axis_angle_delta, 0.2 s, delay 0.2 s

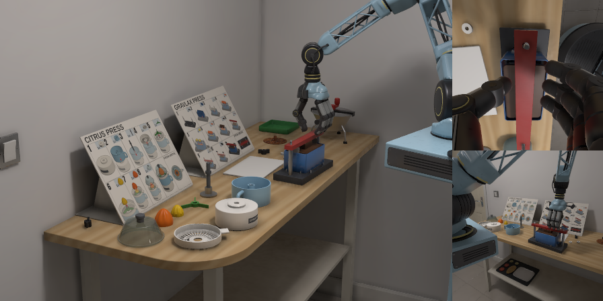R 653 -41 170, -4 -1 -100, -98 -19 4, 44, tips 0 -35 176, 30 33 178, 0 32 178, -30 33 178. Base. Camera -857 1964 813, 67 -68 -28, -71 -70 0

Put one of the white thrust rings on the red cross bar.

position: 0.0 0.0 0.5; rotation: 0.51 0.86 -0.05 0.1; gripper: 4.4; index: 0.0 0.0 0.0; middle: 0.0 0.1 0.0; ring: 0.0 0.0 0.0
